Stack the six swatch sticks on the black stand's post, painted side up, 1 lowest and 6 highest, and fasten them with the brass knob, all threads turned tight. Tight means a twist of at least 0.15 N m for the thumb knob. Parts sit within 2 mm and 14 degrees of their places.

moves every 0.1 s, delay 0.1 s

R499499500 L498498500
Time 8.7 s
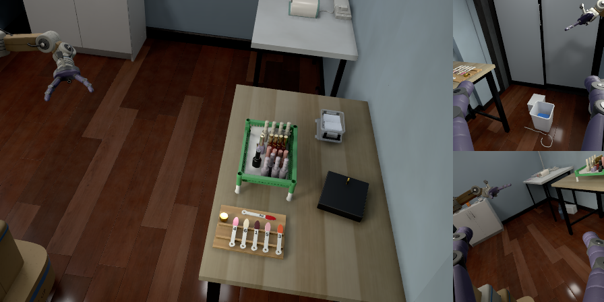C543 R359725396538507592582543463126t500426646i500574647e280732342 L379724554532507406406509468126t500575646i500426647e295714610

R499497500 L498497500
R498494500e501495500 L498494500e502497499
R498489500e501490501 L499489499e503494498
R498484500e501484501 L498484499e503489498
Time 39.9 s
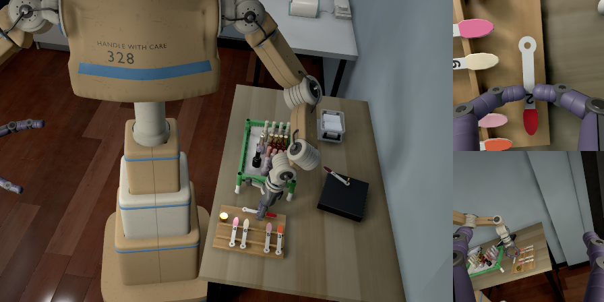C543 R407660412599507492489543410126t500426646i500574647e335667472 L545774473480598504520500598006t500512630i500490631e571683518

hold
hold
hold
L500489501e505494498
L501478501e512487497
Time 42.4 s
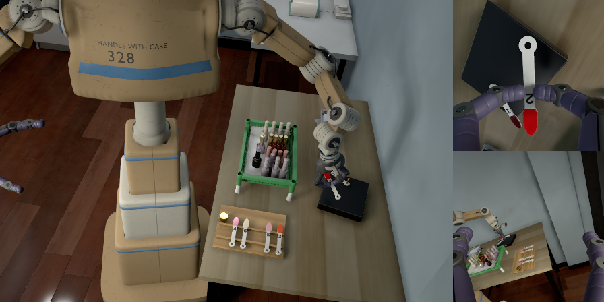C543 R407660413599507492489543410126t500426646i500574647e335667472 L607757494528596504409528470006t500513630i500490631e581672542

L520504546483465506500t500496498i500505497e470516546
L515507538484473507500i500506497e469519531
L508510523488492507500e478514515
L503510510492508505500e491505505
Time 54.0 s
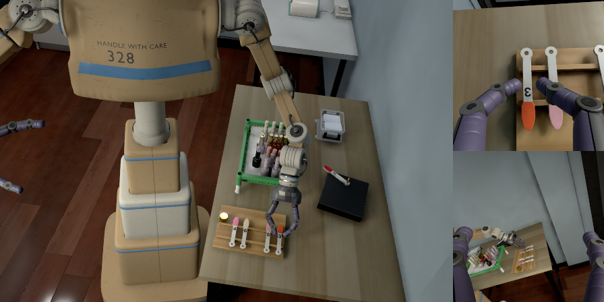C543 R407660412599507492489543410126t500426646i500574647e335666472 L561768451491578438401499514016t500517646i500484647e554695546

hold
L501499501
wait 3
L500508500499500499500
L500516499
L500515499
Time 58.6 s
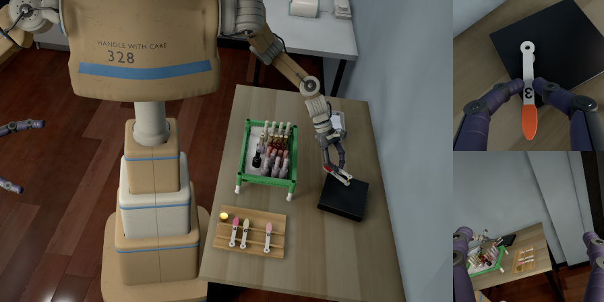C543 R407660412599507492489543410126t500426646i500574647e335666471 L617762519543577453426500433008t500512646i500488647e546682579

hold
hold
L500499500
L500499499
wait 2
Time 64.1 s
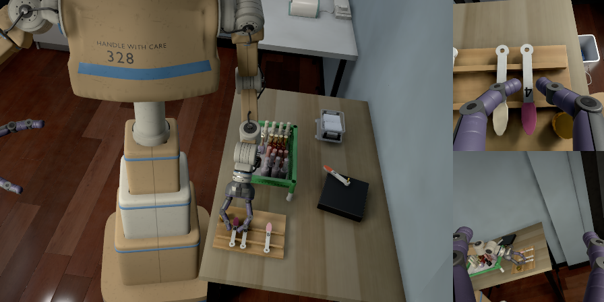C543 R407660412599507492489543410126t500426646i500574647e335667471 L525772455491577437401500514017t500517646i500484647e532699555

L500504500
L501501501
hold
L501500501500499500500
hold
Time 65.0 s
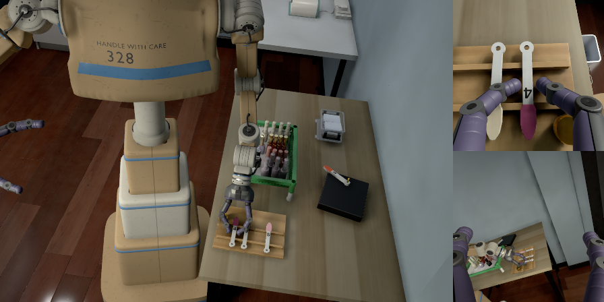C543 R407660412599507492489543410126t500426646i500574647e335667471 L525774455491577437401500514015t500516646i500484647e531700554

Lt500498499i500503499
Lt500494497i500509496
L501500501t500489495i500516492
L501498501t500486493i500520490
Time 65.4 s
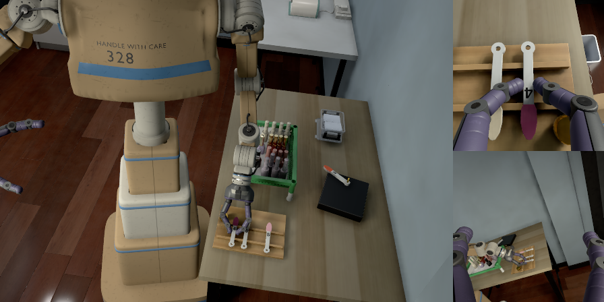C543 R407660412599507492489543410126t500426646i500574647e335667471 L525774455491577437401500514009t500513646i500488647e531700554

L501490502i500519491
L503481501t500491496i500513494
L514474500500495500500t500495498i500508497
L528473500499490500500
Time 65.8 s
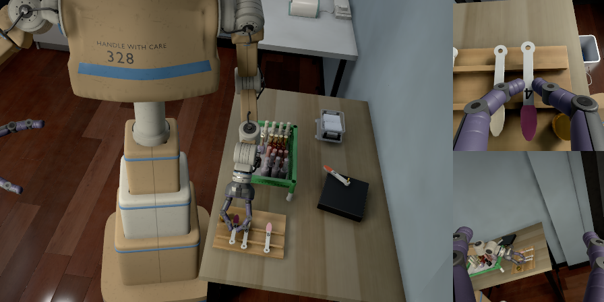C543 R407660412599507492490543410126t500426646i500574647e335667471 L526770455491577437401500514006t500512646i500489646e532699555

L544480501499488500500i500509497
L556489502500488500500t500493498i500511496e522495501
L561494505500488500500t500494498i500509497
L561495509500489500500
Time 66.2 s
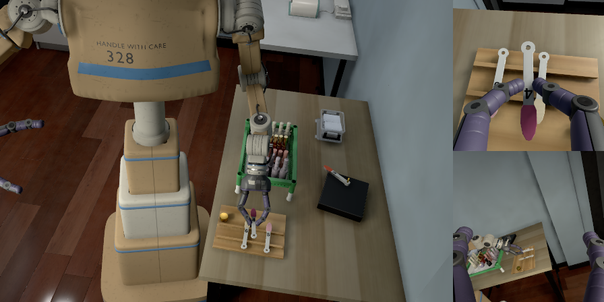C543 R407660412599507492490543410126t500426646i500574647e335667471 L543762456502577436400500498007t500512646i500488647e537698558

L561496515500488500500
L559496519500488500500i500509496
L557496524500488500500
L556495529500488500500
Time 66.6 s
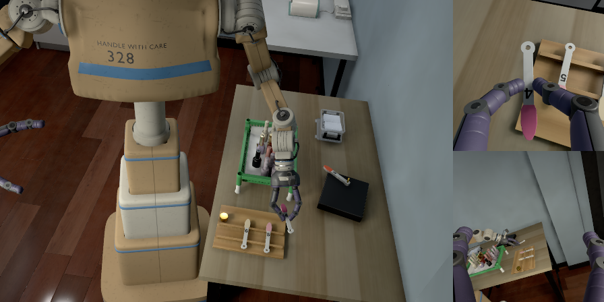C543 R407660412599507492489543410126t500426646i500574647e335667471 L569761462512577437402500481008t500512646i500488647e545694560

L551496534500488500500
L548496537500488499500e510487516
L546496542500488499500
L543495545500488500500
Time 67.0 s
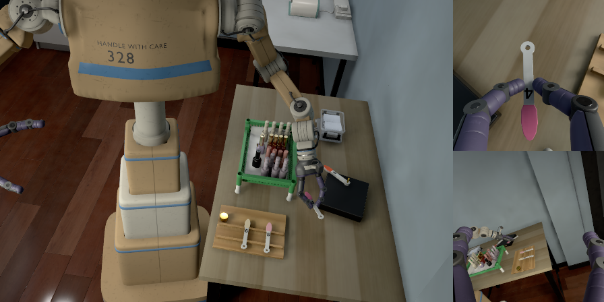C543 R407660412599507492489543410126t500426646i500574647e335666471 L591759476523577440407500464007t500512646i500488646e550689566

L538495548500488500500
L533495550500488500500
L529496554500488500500
L527498554500488499500
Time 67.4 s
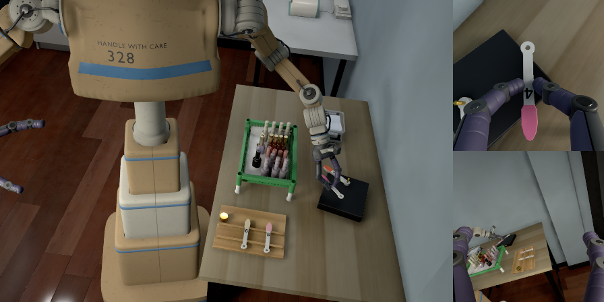C543 R407660413599507492489543410126t500426646i500574647e335666471 L607757497533577445414499448007t500512646i500488646e550683575

L521503547500487499500
L514507537500488500500
L507510522501493500500
L503510509
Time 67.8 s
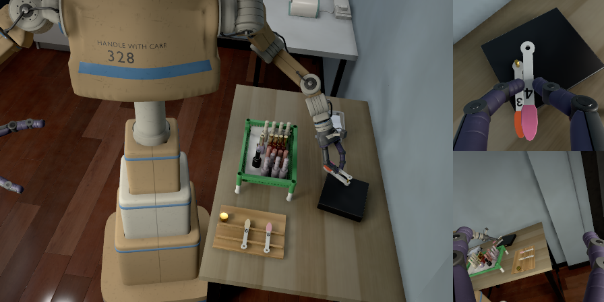C543 R407660413599507492489543410126t500426646i500574647e335666471 L616759517542577452425499434008t500512646i500488646e546680580

L501506502
hold
L500499501
hold
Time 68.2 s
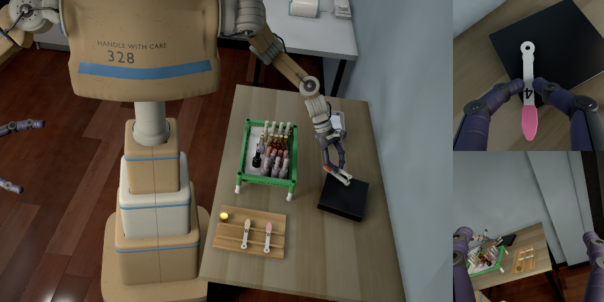C543 R407660412599507492489543410126t500426646i500574647e335666471 L617762519543577453426500433008t500512646i500488646e546681579

hold
L500501500
L500502500
L501502501
L500502501
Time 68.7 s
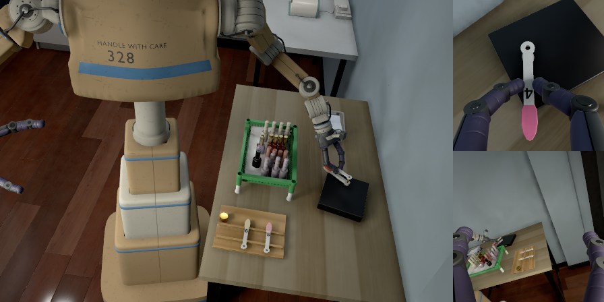C543 R407660412599507492489543410126t500426646i500574647e335666471 L617762519543577453426500433008t500512646i500488646e546682579

L500503501
L500503501
hold
hold
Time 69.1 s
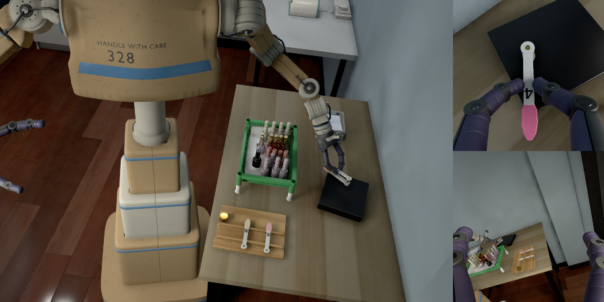C543 R407660413599507492489543410126t500426646i500574647e335666471 L618764519543577453426500433008t500512646i500488646e546682578

L499499501
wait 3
L500505501t500497499i500504499
L500510501t500501500i500501500
L500509501t500502500i500498500
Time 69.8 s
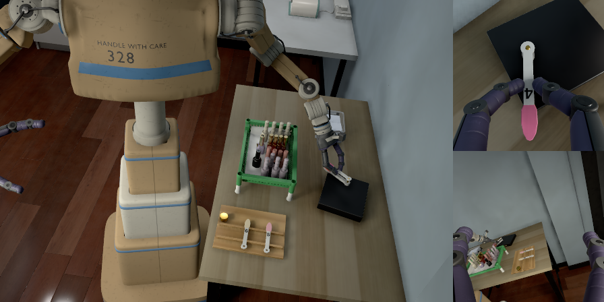C543 R407660413599507492489543410126t500426646i500574647e335666471 L617765519543577453426500433008t500512646i500488647e546683578

L500505500t500504500i500496500
hold
L500497501
L500489501e502494507
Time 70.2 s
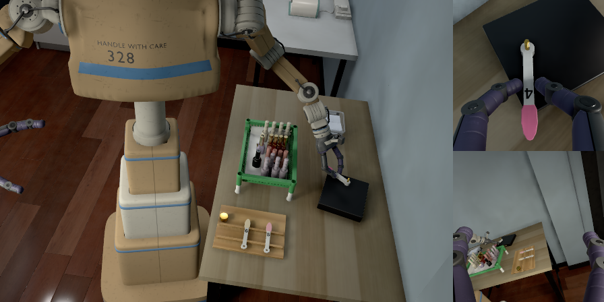C543 R407660412599507492489543410126t500426646i500574647e335666471 L617768519543577453426500433015t500516646i500485647e547684576

L499482499
L496476490500502500500
L491475480500505500500
L485484467500508500500
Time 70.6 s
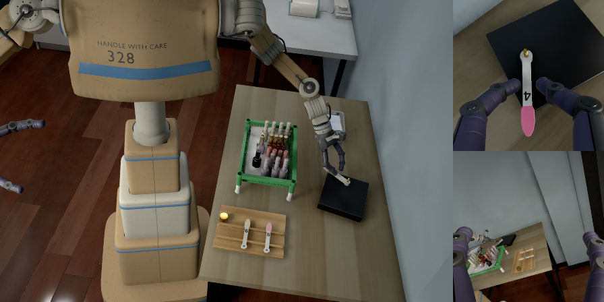C543 R407660413599507492489543410126t500426646i500574647e335667471 L617761517542577453426500433017t500517646i500484647e547681579

L480495459499511500500
L477500455499513500500
L474502455500513501500
L471502457500513501500
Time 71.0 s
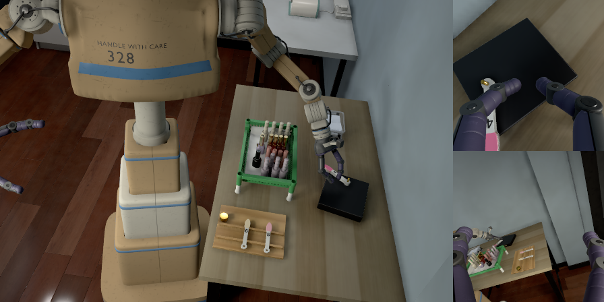C543 R407660412599507492489543410126t500426646i500574647e335667471 L609758500535577447417500445017t500517646i500484647e549683576

L469502459500513500500e507508483
L467502461500513500500
L465503463499513500500
L462503465499513500500
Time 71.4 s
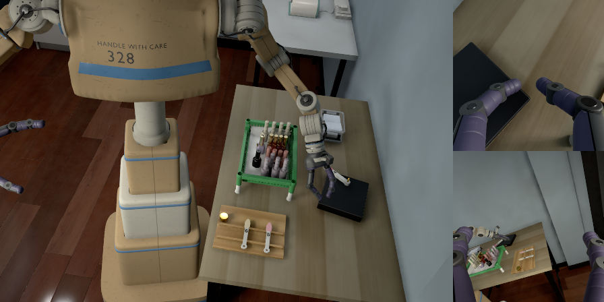C543 R407660412599507492489543410126t500426646i500574647e335667471 L596759482525578442408500461017t500517646i500484647e552687568

L461503468500513500500
L459503469500513500500
L458503471500513500500
L456503474500513501500
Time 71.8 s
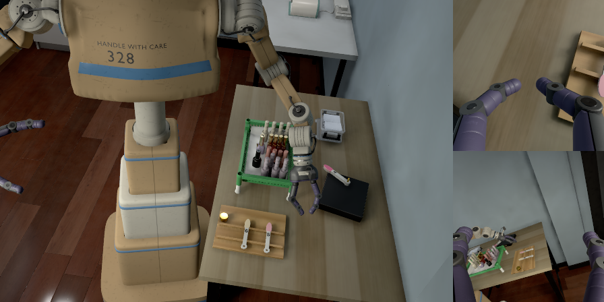C543 R407660412599507492489543410126t500426646i500574647e335667471 L580761467513577438402501479017t500517646i500484647e551692561

L455504476500513501500
L457505481500513500500
L461507484499513500500e498505485
L472509490499513501500
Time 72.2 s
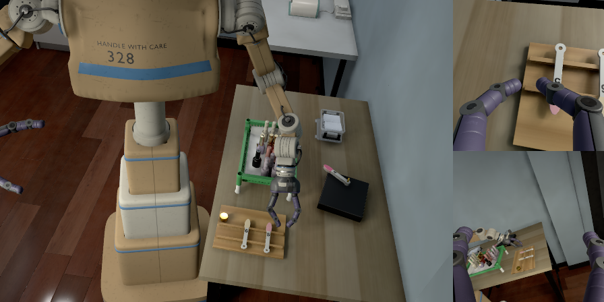C543 R407660412599507492489543410126t500426646i500574647e335667471 L561764455501578437400501499017t500517646i500484647e548696554

L484510495500512501500
L494506499500507500500
hold
L500499501
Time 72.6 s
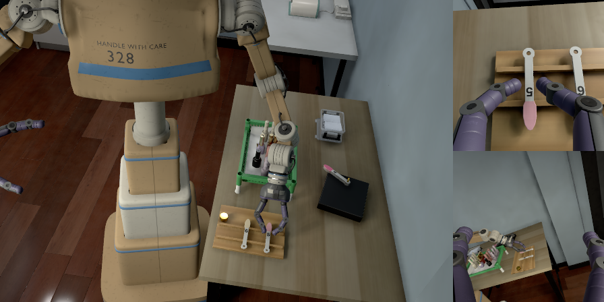C543 R407660412599507492489543410126t500426646i500574647e335667471 L552768452491577437401500514017t500517646i500484647e549696549

hold
L500500500
L500507499
L500514498
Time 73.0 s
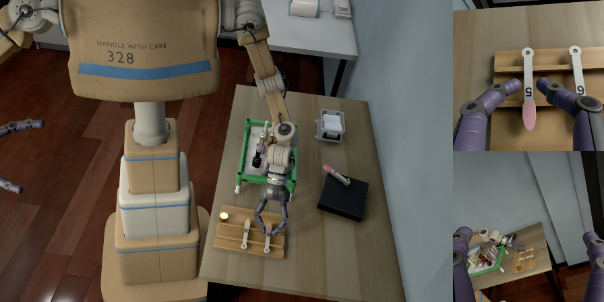C543 R407660412599507492489543410126t500426646i500574647e335667471 L552768452491577437401500514017t500517646i500484647e549696549

L500514498500501501500
L500509499
L501504501500500500500
hold
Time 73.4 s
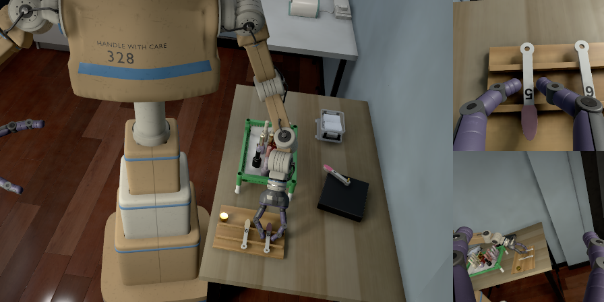C543 R407660412599507492489543410126t500426646i500574647e335667471 L552774451490577437401500515017t500517646i500484647e549697546

L500499501
hold
Lt500494500i500506500
hold
Lt500494500i500506500
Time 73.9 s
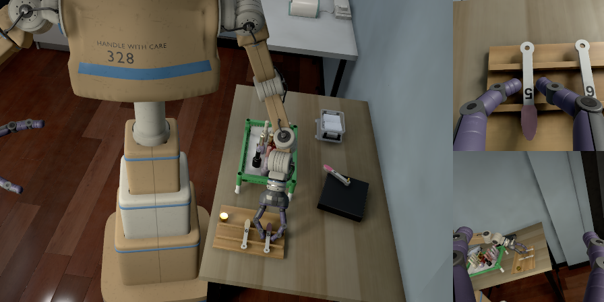C543 R407660412599507492489543410126t500426646i500574647e335667471 L552774451491577437401500515015t500516646i500485647e548697546

Lt500498499i500503499
Lt500494497i500510496
Lt500489495i500517492
L500498501t500489495i500518492
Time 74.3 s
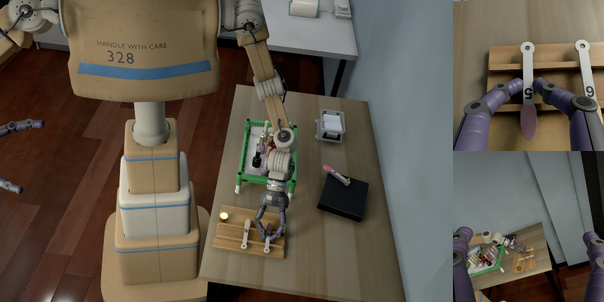C543 R407660412599507492489543410126t500426646i500574647e335667471 L552774451491577437401500515008t500512646i500487647e548697546

L501490501t500493497i500511495
L503480502500499500500t500495498i500509497
L513474506500494500500
L526472511499489500500i500509496
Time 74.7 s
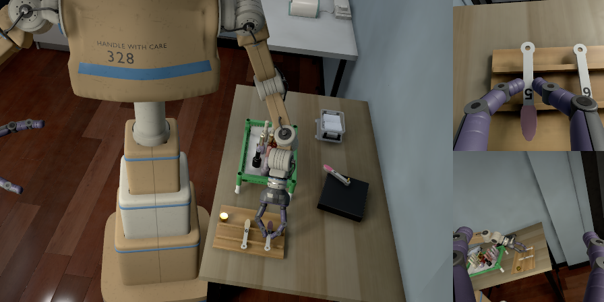C543 R407660412599507492489543410126t500426646i500574647e335667471 L553770451491577437401500514007t500512646i500488647e549697548

L541479519500486500500
L551488526500485500500t500493497i500511495
L555494531500484500500t500494497i500509496
L555495534499484500500
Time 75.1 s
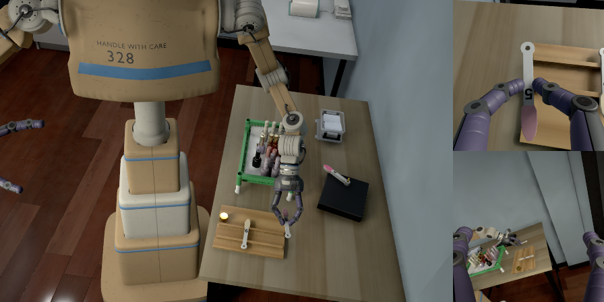C543 R407660413599507492490543410126t500426646i500574647e335667471 L568762459503577437400500495007t500512646i500488647e551693556

L551495537500485500500i500510496
L548495541500485499500t500494498i500509497e505486521
L545495545500485499500i500510496e502486522
L541495547500485500500e499488522
